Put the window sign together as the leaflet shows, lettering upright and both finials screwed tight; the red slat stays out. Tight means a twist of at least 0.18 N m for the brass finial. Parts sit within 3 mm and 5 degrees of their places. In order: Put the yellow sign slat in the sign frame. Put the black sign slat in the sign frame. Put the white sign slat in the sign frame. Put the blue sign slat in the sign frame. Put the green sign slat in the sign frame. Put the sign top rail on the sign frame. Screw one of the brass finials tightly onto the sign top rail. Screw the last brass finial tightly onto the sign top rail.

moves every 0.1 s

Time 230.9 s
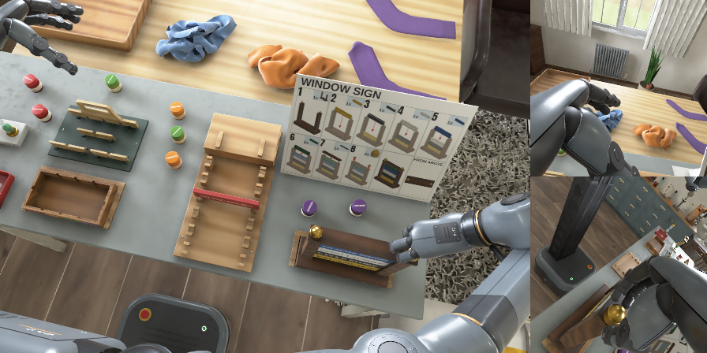C570 R576696285500600501401500487034t517521623i526571625m506572624r487540563e537627235 L419637365574567509514498401096t517513622i529394623m506393625r482393621e316653310

R500499500499446500500i500501500r500500504
R500499500499446500500
R500499500499447500500
R501499500498450500500
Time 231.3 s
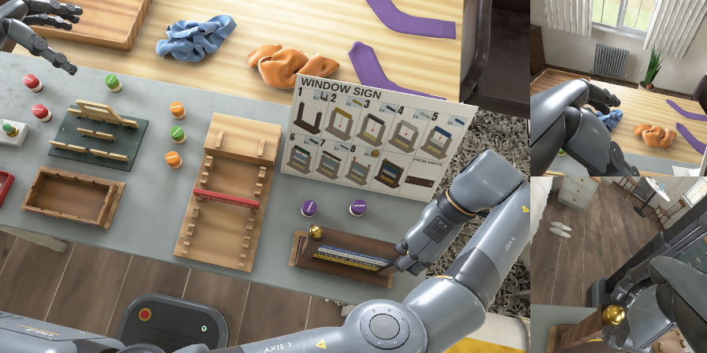C570 R575696285499600500439500421034t517521623i526572625m506572624r487540566e536627244 L419637365574567509514498401096t517513622i529394623m506393625r482393621e316653310

R501499500499468500500m500500501
R500499500
hold
hold
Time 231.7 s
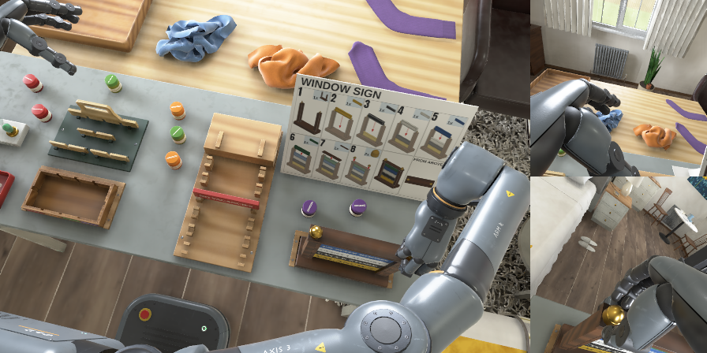C570 R576696285499600500455499411034t517521623i526572625m506572625r487540566e536624243 L419637365574567509513498401096t517513622i529394623m506393625r482393621e316653310

hold
hold
R500500500500478500500
R500500500500457500500
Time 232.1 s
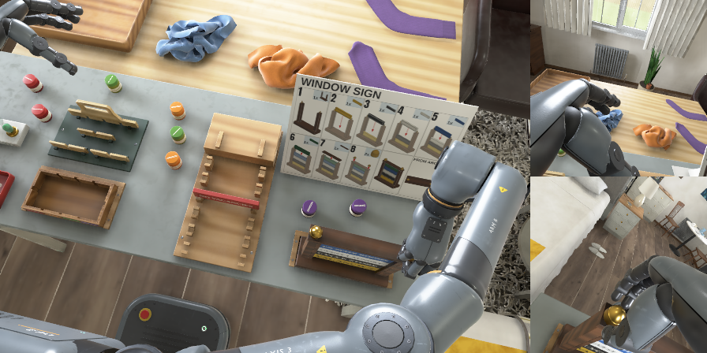C570 R576696285499600500475499403034t517521623i526572625m506572625r487540566e536623242 L419637365574567509513498401096t517513622i529394623m506393625r482393621e316653310

R499499501500448500500
R499498501500448501500
R499499500499448501500
R500500500500448500500
